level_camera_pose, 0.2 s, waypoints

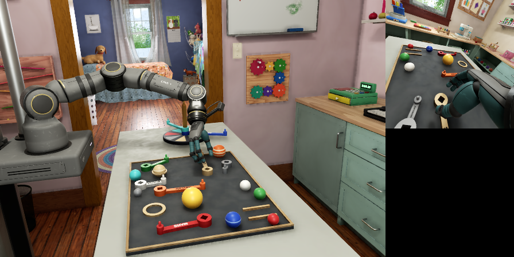R 26 358 870, 36 91 -22, -54 1 -84, 45, tips 12 11 104, 18 68 106, 3 69 106. Base. Camera 421, -1 29 96, 100 5 0
R506590468536591478446501416045t500500500i500500500m500500500 B500500500

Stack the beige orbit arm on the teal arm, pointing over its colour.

R507592465536590476445500417045t500501500i500499500m500499500
